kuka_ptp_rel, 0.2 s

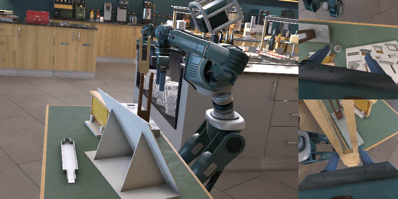R joints 115 88 -93 118 -49 82 -47, 349 -274 284, 9 63 -77, 99 -15 0, 60. L joints -15 105 38 118 114 -102 38, 330 361 282, -1 0 -100, 0 100 0, 110. Torso joints 360. Base. Camera 523 1796 598, -10 -96 -26, -99 8 9

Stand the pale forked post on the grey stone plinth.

R: PTP_REL {A1 -5.26, A2 -3.30, A3 -2.86, A4 -1.85, A5 3.82, A6 -7.82, A7 -8.39}
R: GRIP(49.8)
L: PTP_REL {A1 0.02, A2 -0.05, A3 -0.01, A4 0.00, A5 -0.03, A6 -0.03, A7 -0.02}
